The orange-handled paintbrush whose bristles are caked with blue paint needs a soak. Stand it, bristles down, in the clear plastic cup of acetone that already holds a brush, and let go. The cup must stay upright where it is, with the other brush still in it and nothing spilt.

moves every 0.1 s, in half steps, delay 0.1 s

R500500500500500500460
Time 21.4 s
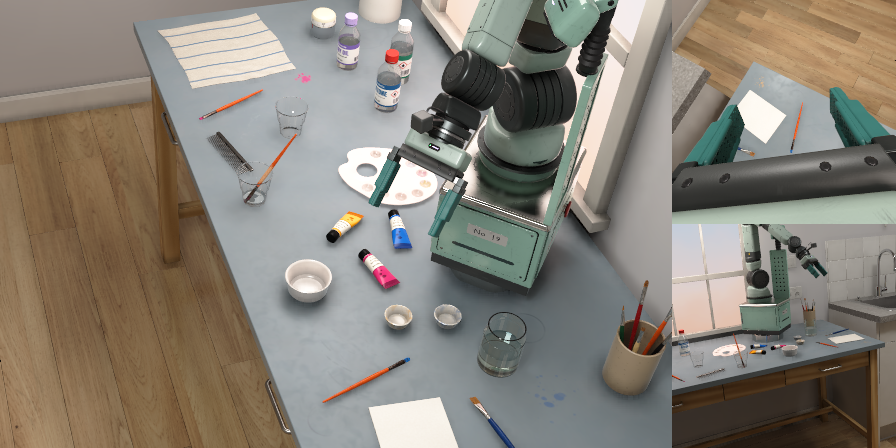C543 R543763534461573445416496555094e597674627

R495514497500502500460
R486534493500506500460
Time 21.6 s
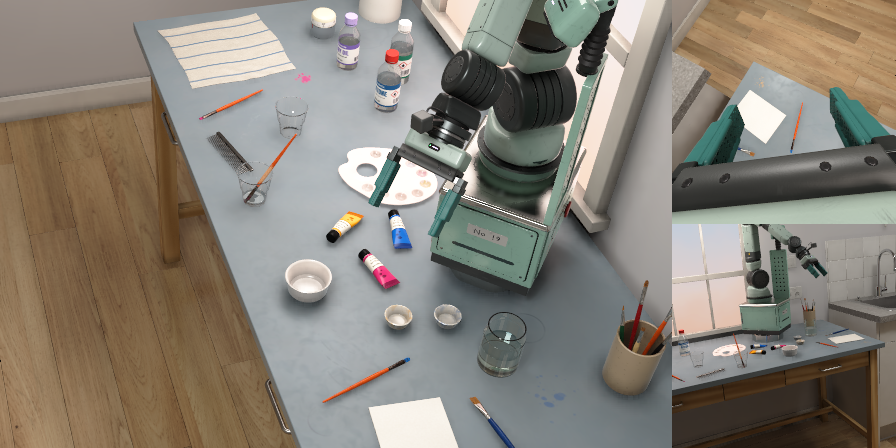C543 R543763534461573445416497555094e597674627

R486540493500506500460
R491528496500504500463
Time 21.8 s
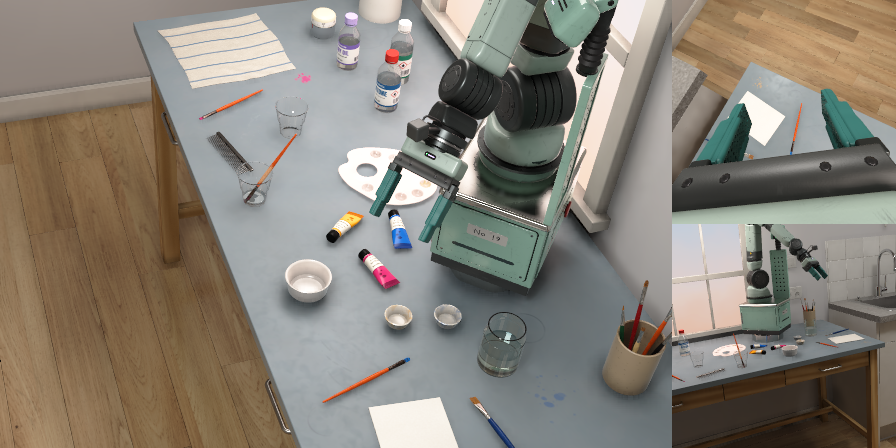C543 R542766534460574445417497556077e599674622

R495518497499502497500
R495516497499502497500e495502482
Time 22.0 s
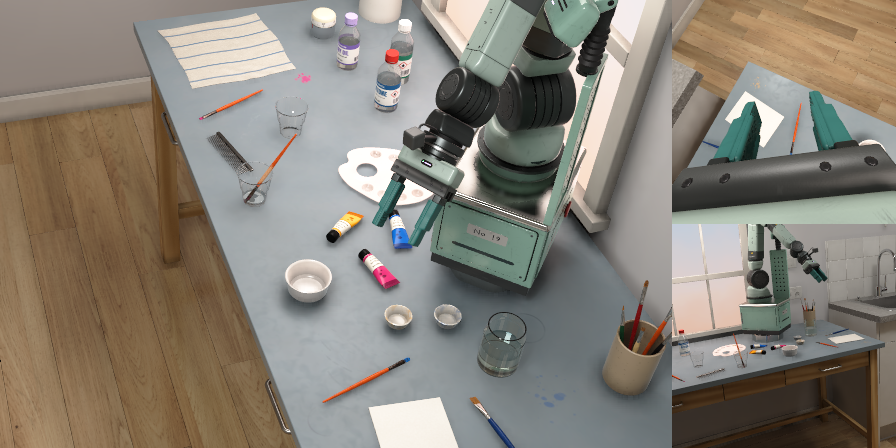C543 R541770533459574446418497558047e601674616

R495516497499502497500e490502486
R494516498501502496500e482502490
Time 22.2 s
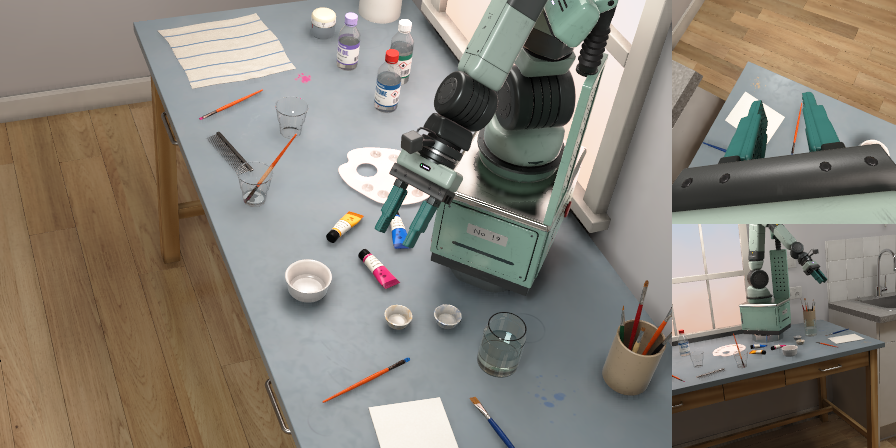C543 R540771533459574446419498558040e601674614

R495514497499500494500e479502495
R495514497e479502495
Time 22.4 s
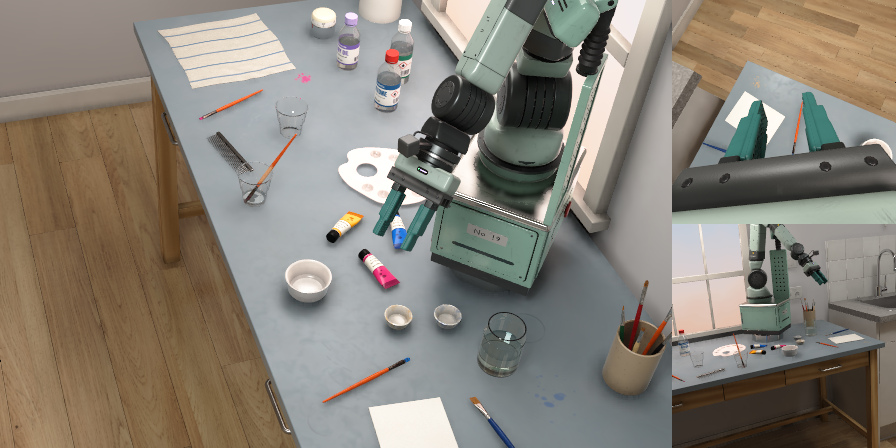C543 R540773533460574446419499559040e601674612

R497516498501500496500e480502494
R497516498501502496500e483502493
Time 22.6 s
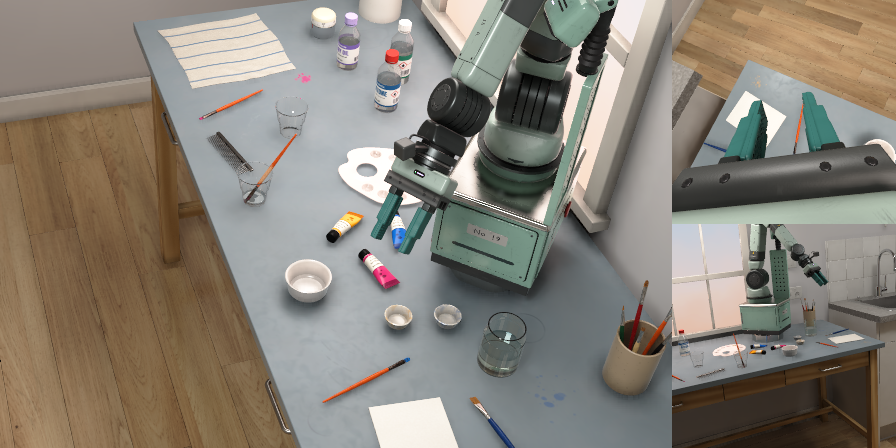C543 R539775532461575446419500558040e599675611

R497514498e484502491
R497516498498502496500e485504490
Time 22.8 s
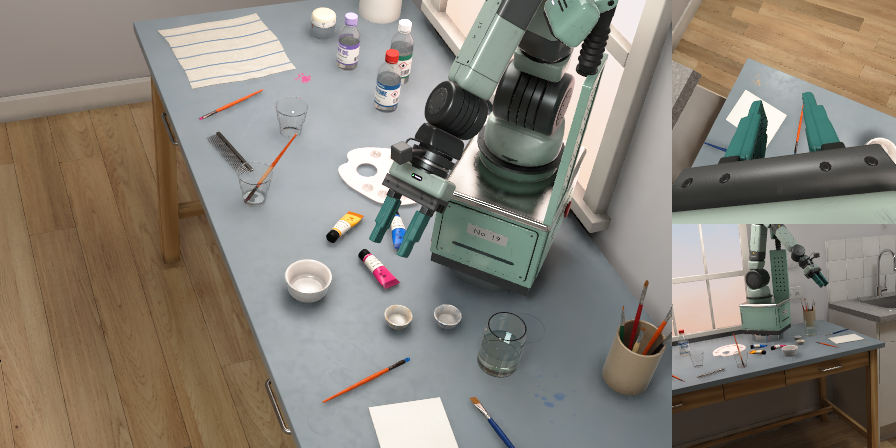C543 R539776532462576446419502559040e597675610

R497516498498502496500e485504490
R497514498499502497500e487504491
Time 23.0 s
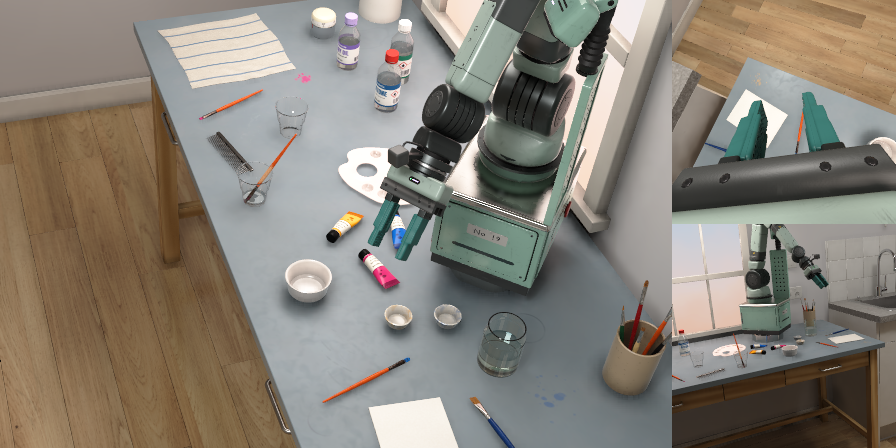C543 R538778532463576446420503560040e596675609

R497514498e488504489
R495520497501502496500
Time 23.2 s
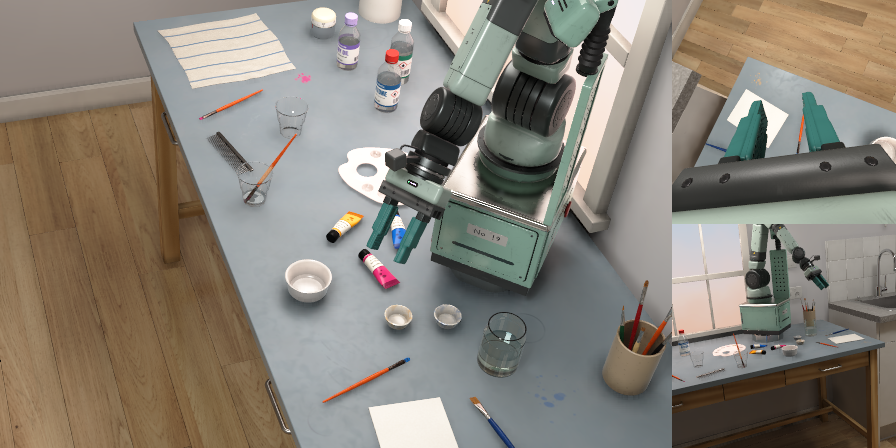C543 R538779532463576446420504560040e595676608

R495532497501502488500
R493542495502502482500
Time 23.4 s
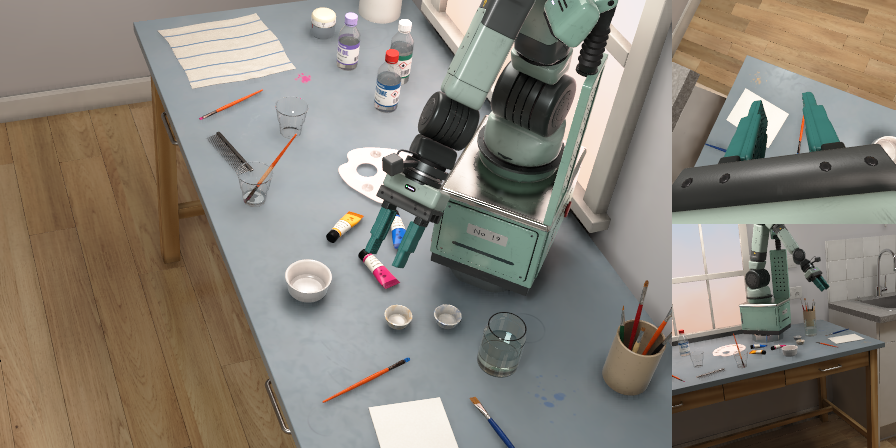C543 R538781531464577447420505560040e593676606

R492546494502504479500
R493546493502504479500
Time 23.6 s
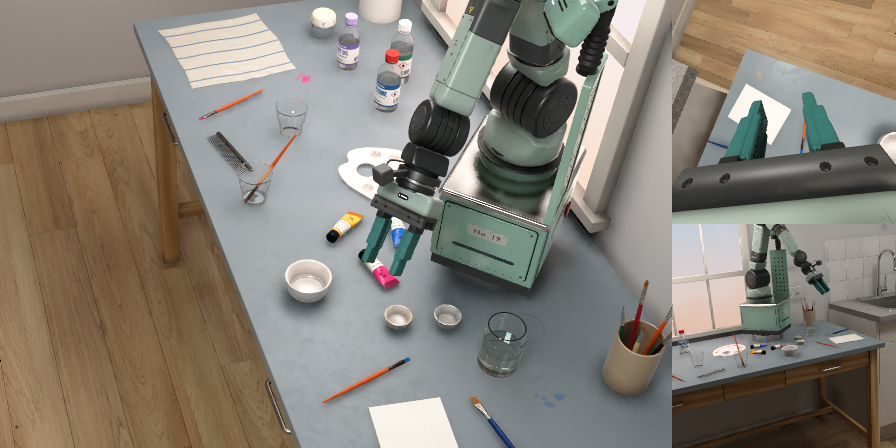C543 R537786531470580448422510561040e587677605

R495548494503504478500
R493556495505504475500
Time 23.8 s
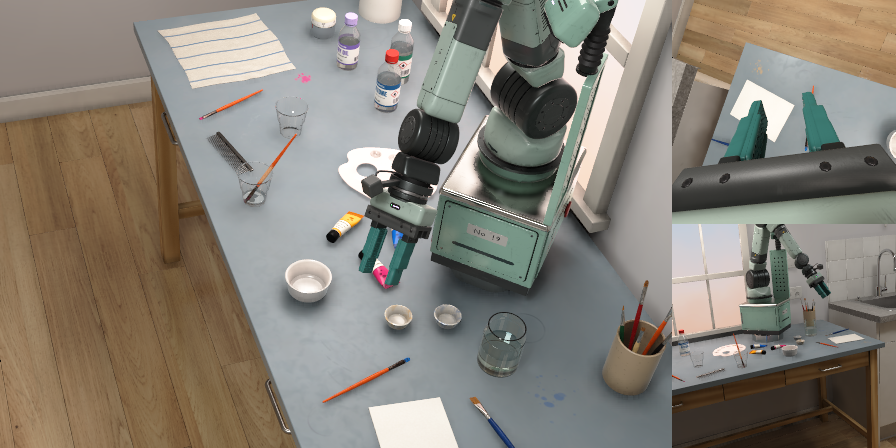C543 R536791530475582449424516563040e579680605

R493564495508504467500
R495568494512504462500
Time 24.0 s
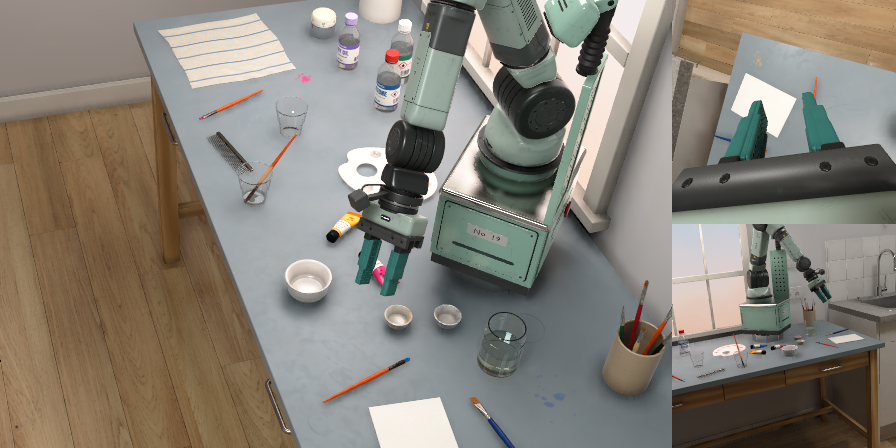C543 R535797529483586451427521564040e568684607

R493576495518506456500
R495588497528506452500
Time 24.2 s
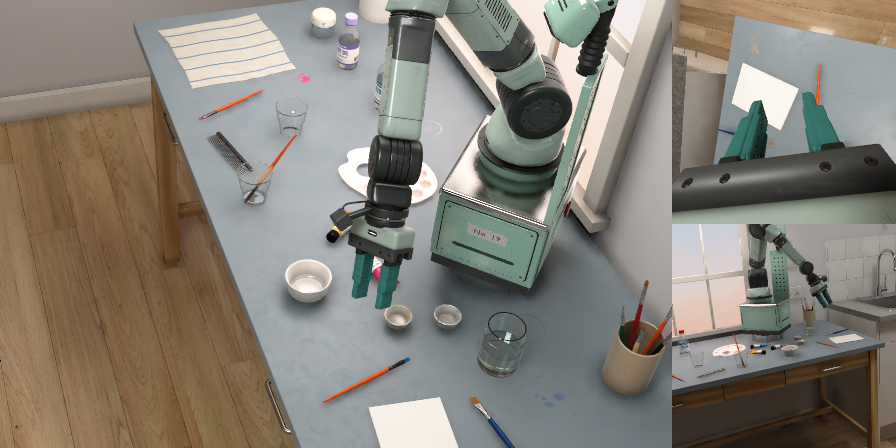C543 R535805529495590456431529567040e552693612

R497598501539504449500
R499598504547502452500
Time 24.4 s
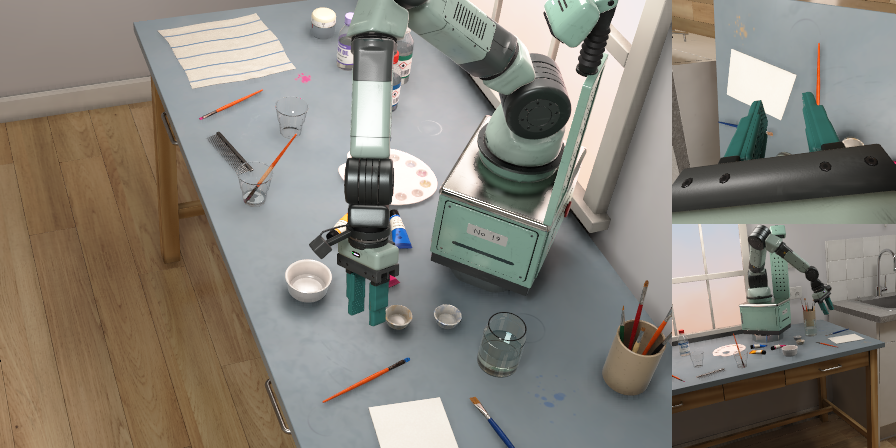C543 R534814528511594467439532572040e537706613

R504598508552500460500
R504596512558498469500
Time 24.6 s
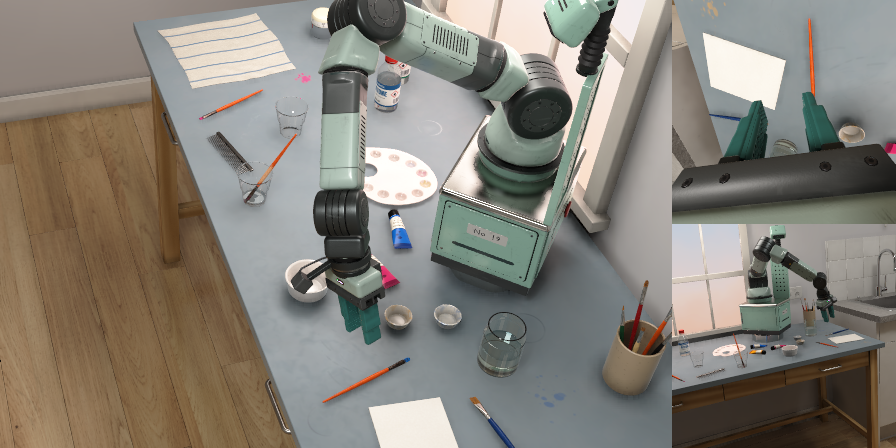C543 R534825529527595483444529578040e527721609

R504590515559496477500
R504580515553494486500
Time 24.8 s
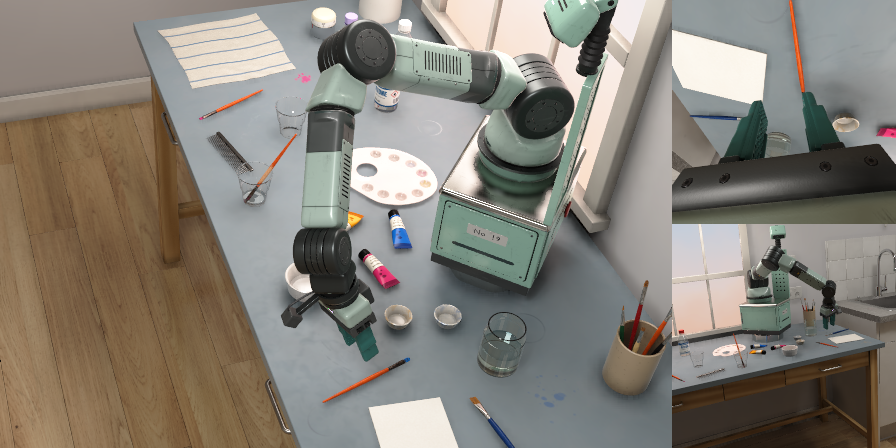C543 R534835530537593504446518582040e524733599

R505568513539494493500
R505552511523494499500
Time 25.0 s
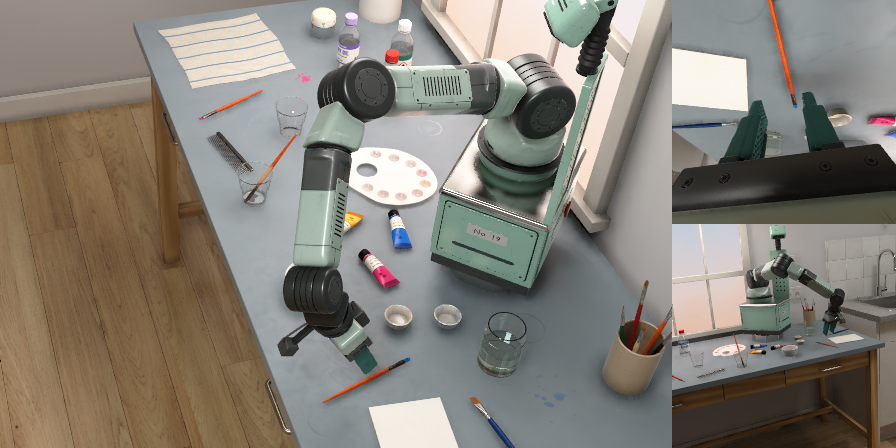C543 R535841531541590518445508583040e525744588

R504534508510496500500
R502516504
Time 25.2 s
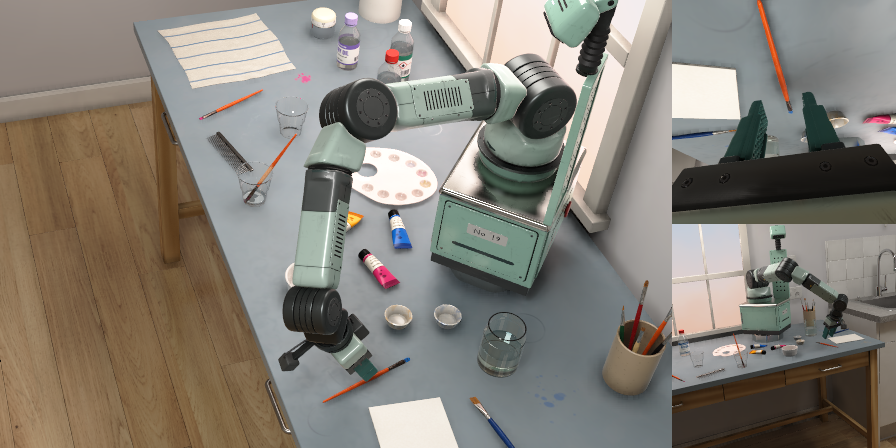C543 R536848533541587528443500582040e526750582

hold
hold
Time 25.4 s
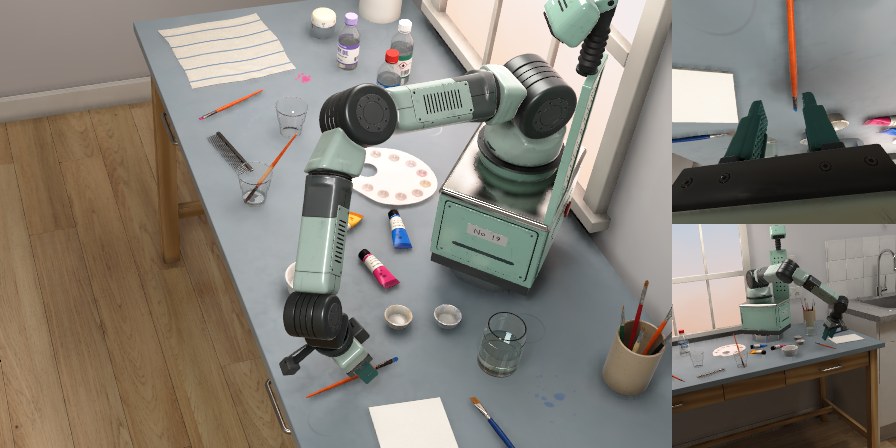C543 R536849533541586529443500582040e526751581

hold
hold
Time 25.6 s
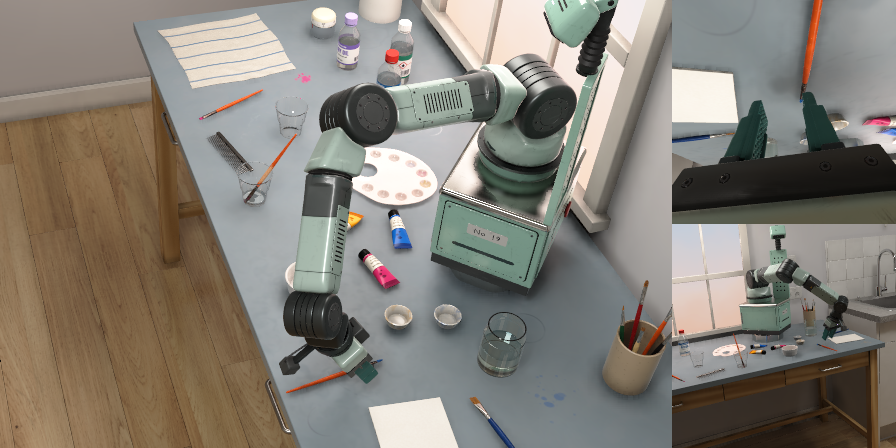C543 R536849533541587528443500582040e526751581

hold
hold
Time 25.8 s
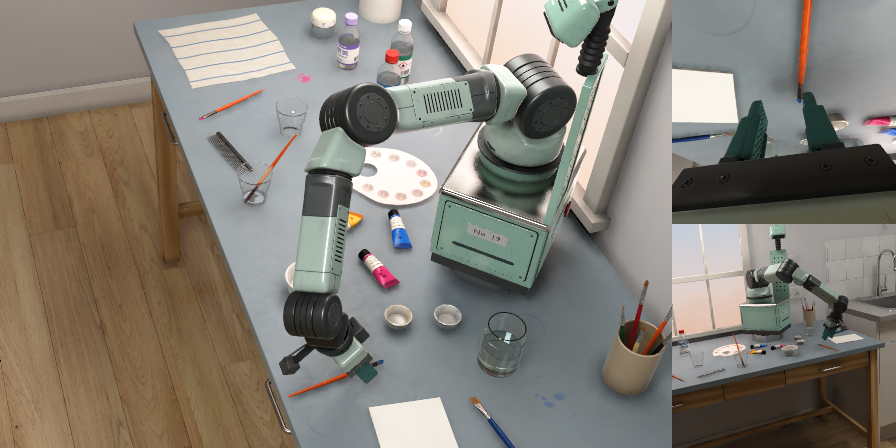C543 R536849533541587528443500582040e526751582

hold
R483496500498502506500
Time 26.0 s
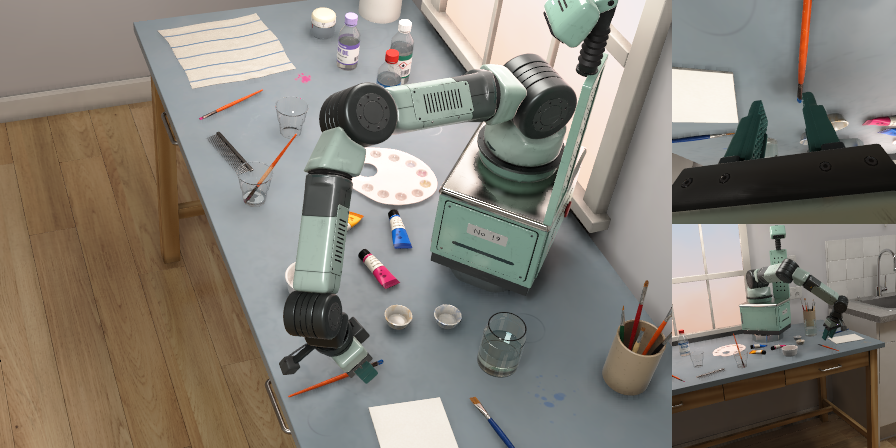C543 R536849533541587528443500582040e526751582

R464492500495506511500
R442494499489510519500
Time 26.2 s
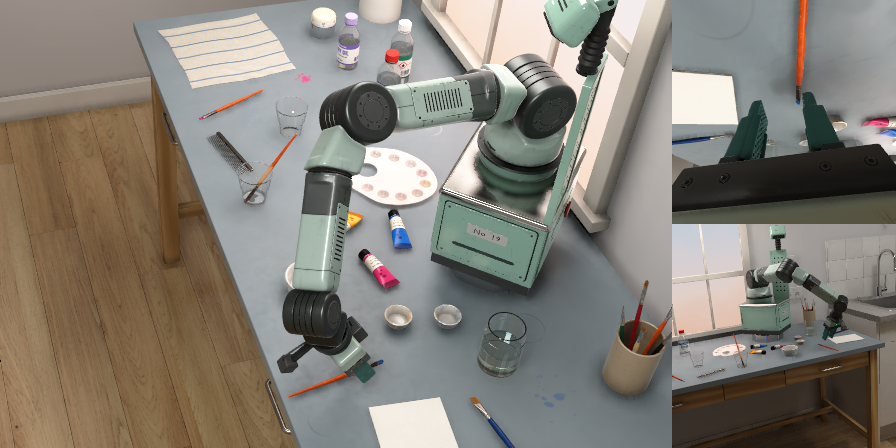C543 R535849533540587528443500582040e526750582

R435502499485512526500
R451522501488510521500
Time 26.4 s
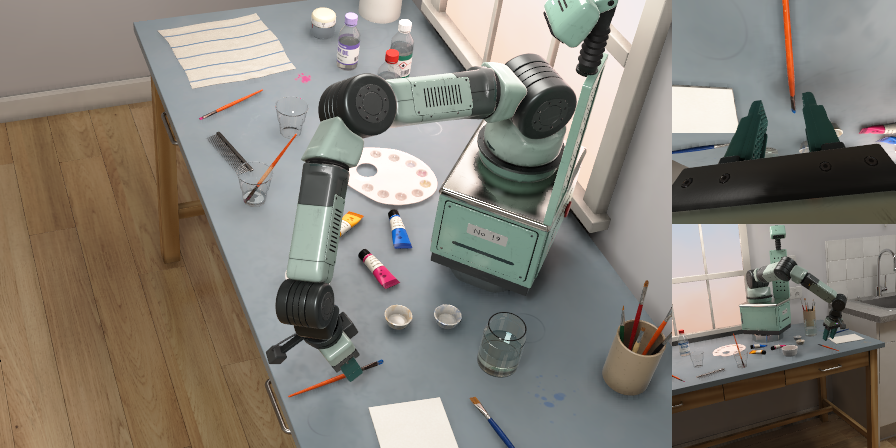C543 R529848533535590524446499584040e525748584

R477540501493506510500
R495544504497504501500
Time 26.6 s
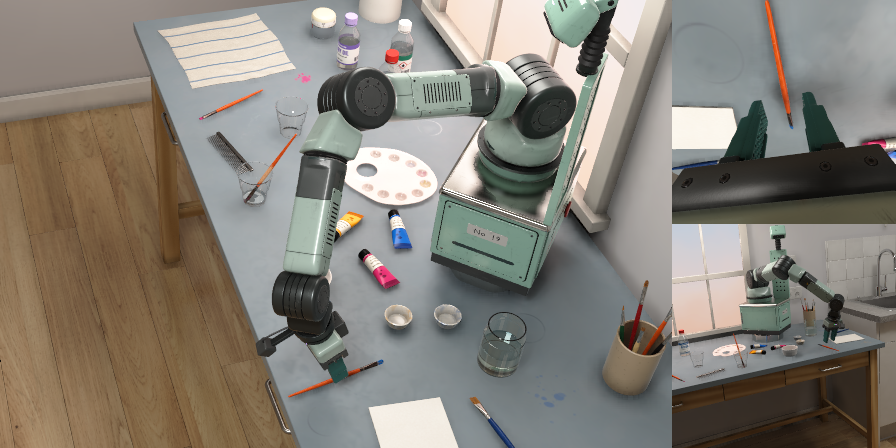C543 R523851533528594517450499587040e525746586

R501538503499504497500
R503528502
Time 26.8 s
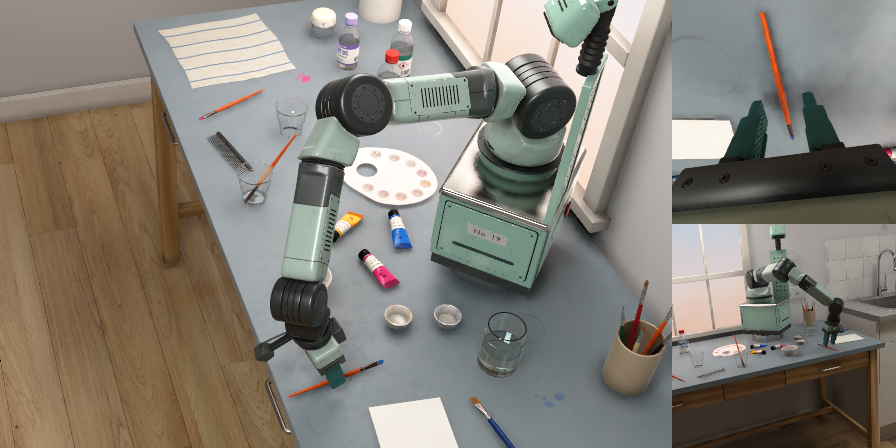C543 R523856533529594516451500587040e524749586

R504520501501502498500
hold
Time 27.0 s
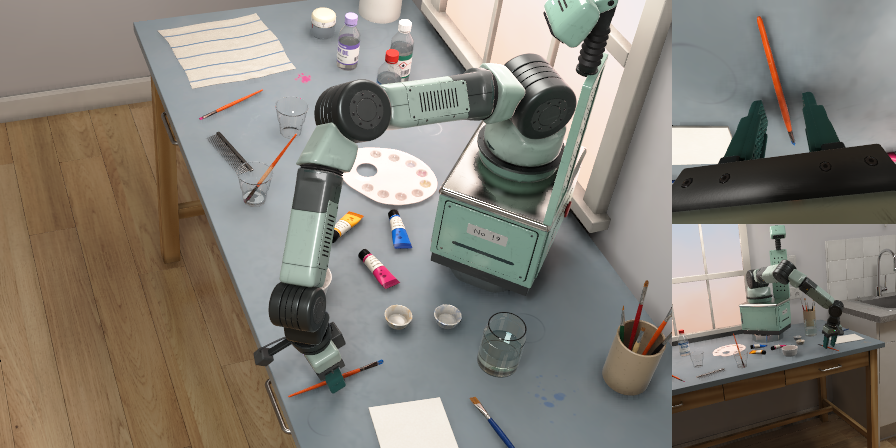C543 R523858534529594516452500588040e524752585

R502504501
hold
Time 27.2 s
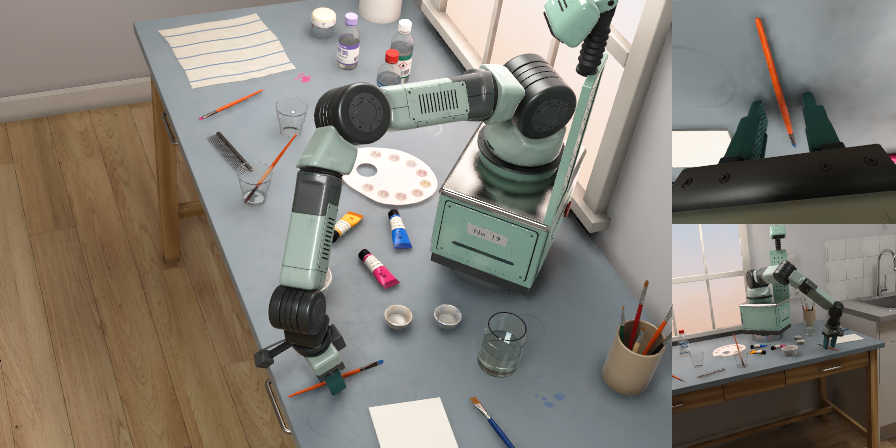C543 R523859534530594516452500588040e524753585

hold
R500500500500500500460
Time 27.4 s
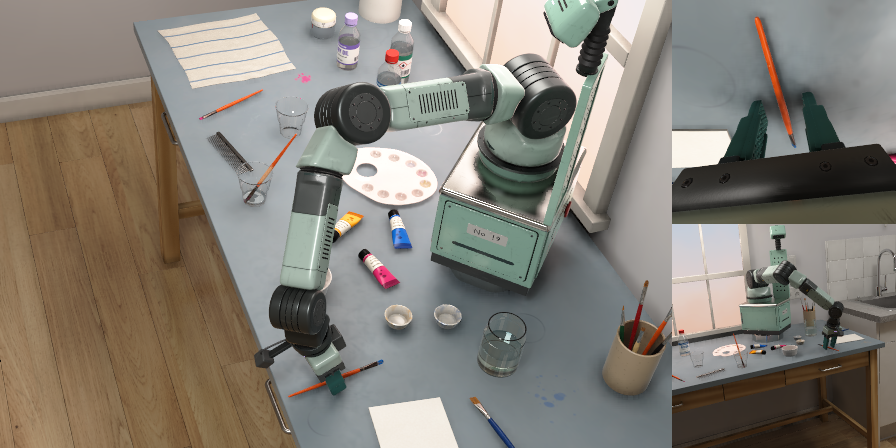C543 R523859534530594516452500588040e524753585

hold
hold
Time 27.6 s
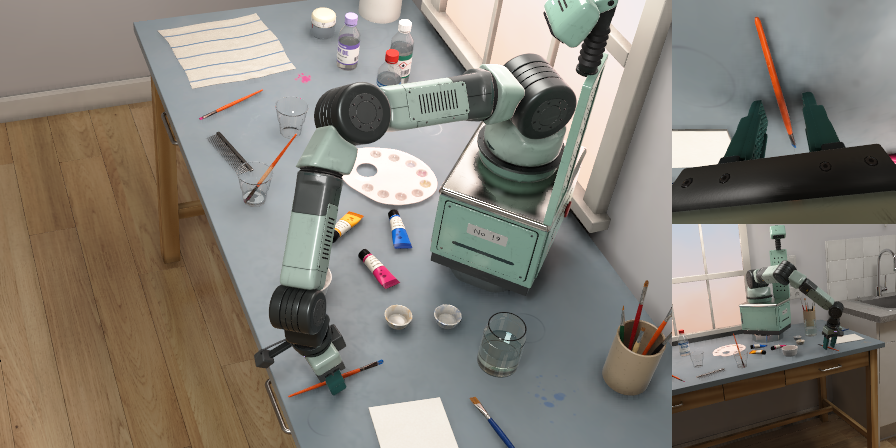C543 R523859534530594516452500588038e524753585

hold
hold
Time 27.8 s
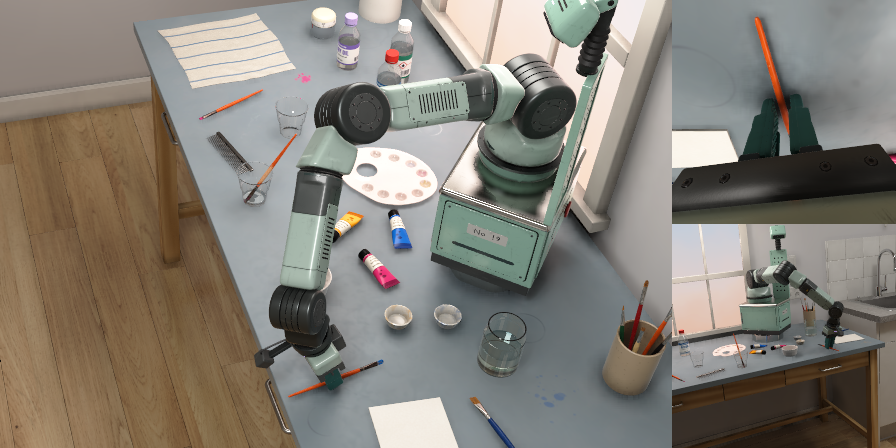C543 R523859534530594516452500588009e524753585

hold
hold
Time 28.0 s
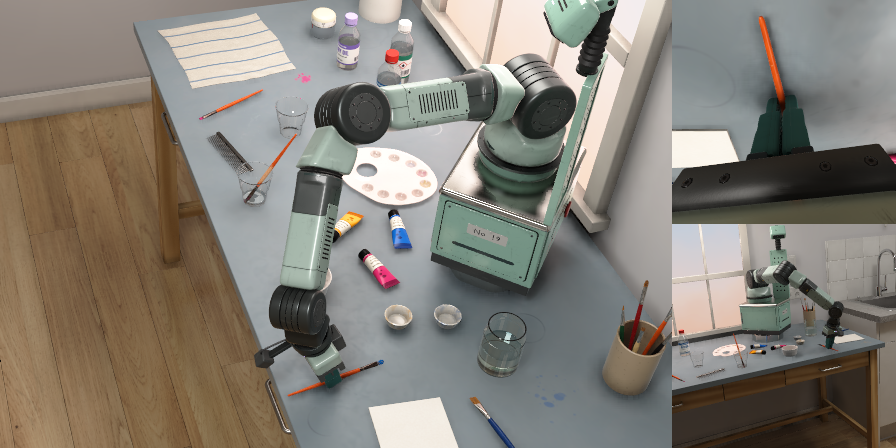C543 R523859534530594516452500588006e524753585

hold
R498478503499498502500
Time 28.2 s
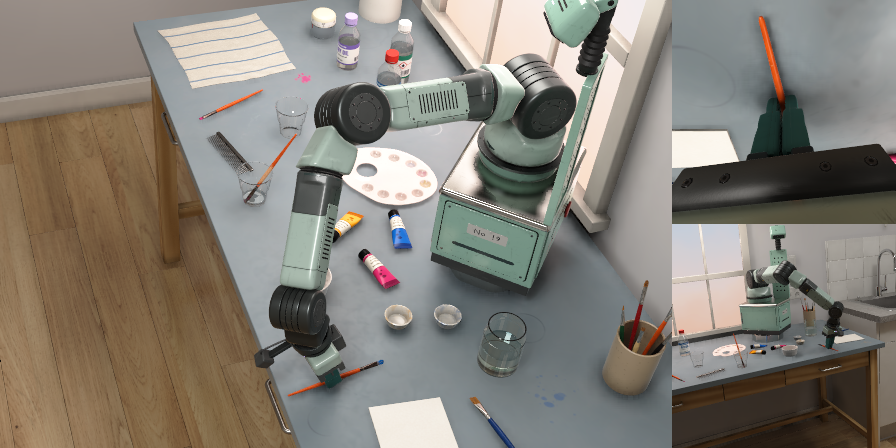C543 R523859534530594516452500588006e524753585

R494454508501494506500
R486430524506490516500
